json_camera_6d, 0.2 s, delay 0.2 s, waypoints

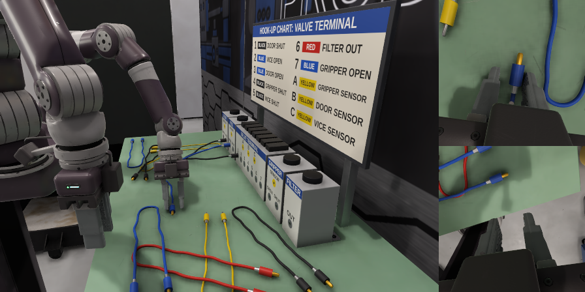R -191 137 449, 1 94 35, 7 35 -93, 30. L -127 164 795, 8 100 -6, -99 7 -13, 31. Base. Camera 448, -1 -94 -35
{"right": {"position": [-0.191, 0.137, 0.449], "rotation": [0.997, -0.038, 0.060, 0.069, 0.350, -0.934], "gripper": 0.030}, "left": {"position": [-0.127, 0.164, 0.795], "rotation": [0.129, -0.066, -0.989, -0.989, 0.070, -0.134], "gripper": 0.031}, "base": [0.000, 0.000, 0.000]}

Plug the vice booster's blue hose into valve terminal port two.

{"right": {"position": [-0.191, 0.136, 0.450], "rotation": [0.997, -0.044, 0.060, 0.071, 0.348, -0.935], "gripper": 0.030}, "left": {"position": [-0.130, 0.168, 0.796], "rotation": [0.132, -0.061, -0.989, -0.988, 0.073, -0.136], "gripper": 0.000}, "base": [0.000, 0.000, -0.001]}
